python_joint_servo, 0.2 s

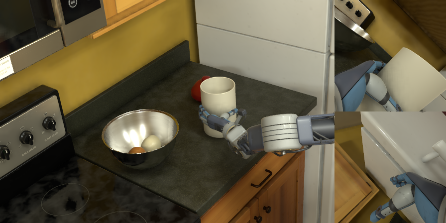R joints 13 -18 0 136 -3 -38 93, 631 -192 535, 88 45 13, 44 -89 9, 81, tips 13 -10 103, 18 89 104, 3 90 105, -11 90 102. L joints 52 81 51 99 -56 -47 71, 840 161 107, 53 -84 8, -85 -53 3, 81, tips 1 23 95, 19 -96 101, 3 -97 102, -12 -96 99. Torso joints 628. Camera -182 1481 1163, 59 -61 -53, -76 -64 -10
right.servo_j([0.221, -0.310, 0.006, 2.376, -0.052, -0.660, 1.626])
right.gripper.move(0.081)
right.move_thumb(0.013, -0.010, 0.103)
right.move_index(0.018, 0.089, 0.104)
right.move_middle(0.003, 0.090, 0.105)
right.move_ring(-0.011, 0.090, 0.102)
left.servo_j([0.909, 1.414, 0.885, 1.733, -0.975, -0.824, 1.246])
left.gripper.move(0.081)
left.move_thumb(0.001, 0.023, 0.095)
left.move_index(0.019, -0.096, 0.101)
left.move_middle(0.003, -0.097, 0.102)
left.move_ring(-0.012, -0.096, 0.099)
torso.move(0.628)

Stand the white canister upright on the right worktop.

left.servo_j([0.910, 1.413, 0.885, 1.734, -0.974, -0.823, 1.247])
left.move_thumb(0.001, 0.029, 0.091)
left.move_index(0.019, -0.100, 0.098)
left.move_middle(0.003, -0.100, 0.100)
left.move_ring(-0.012, -0.099, 0.096)
